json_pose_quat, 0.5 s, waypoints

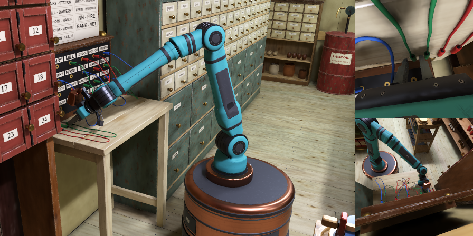R 684 512 25, 76 4 -64, -6 100 -1, 27. Camera -354 1794 678, 35 -86 -36, -92 -39 4
{"arm": {"position": [0.684, 0.512, 0.025], "rotation": [0.422, -0.026, 0.906, 0.009], "gripper": 0.027}}

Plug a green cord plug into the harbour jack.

{"arm": {"position": [0.696, 0.513, 0.016]}}
